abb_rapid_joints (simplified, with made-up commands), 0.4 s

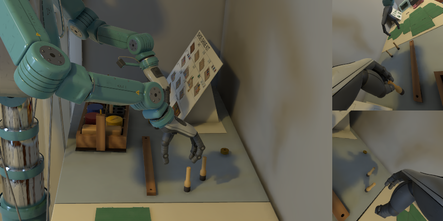R joints 42 56 -69 92 38 -38 39, 486 -311 133, 0 0 -100, 98 20 0, 59, tips 15 9 124, 24 83 125, 7 84 125. L joints 31 19 -52 89 37 -54 -5, 448 29 125, 2 -2 -100, -62 78 -3, 0, tips 15 -38 123, 24 -57 125, 6 -50 124. Torso joints 456. Base. Camera 325 -1461 800, 9 91 -41, 100 -8 5
T_ROB_R: MoveAbsJ [41.9,56.1,-68.6,92.0,38.2,-37.7,39.0], v10, fine, tool0;
T_ROB_R: g_MoveTo 59.2;
T_ROB_R: Set_thumb [14.9,9.5,124.5];
T_ROB_R: Set_index [24.3,83.4,125.2];
T_ROB_R: Set_middle [6.7,84.0,125.3];
T_ROB_L: MoveAbsJ [30.9,19.5,-52.4,88.6,36.5,-53.6,-4.6], v10, fine, tool0;
T_ROB_L: g_MoveTo 0.3;
T_ROB_L: Set_thumb [15.2,-38.4,123.1];
T_ROB_L: Set_index [24.1,-57.1,125.4];
T_ROB_L: Set_middle [6.0,-50.3,123.7];
Set_torso [456.4];
Set_base [0.0,0.0,0.0];

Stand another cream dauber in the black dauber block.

T_ROB_R: MoveAbsJ [41.9,56.1,-68.6,92.1,38.1,-37.8,39.1], v10, fine, tool0;
T_ROB_R: g_MoveTo 59.0;
T_ROB_R: Set_thumb [15.1,9.3,124.5];
T_ROB_R: Set_index [24.2,82.8,125.2];
T_ROB_R: Set_middle [6.7,83.7,125.4];
T_ROB_L: MoveAbsJ [17.6,34.7,-46.0,112.5,30.1,-56.9,7.5], v300, fine, tool0;
T_ROB_L: g_MoveTo 0.0;
T_ROB_L: Set_thumb [16.5,-47.9,119.6];
T_ROB_L: Set_index [22.1,-48.5,122.4];
T_ROB_L: Set_middle [6.0,-48.3,122.8];
Set_base [0.0,0.3,0.0];
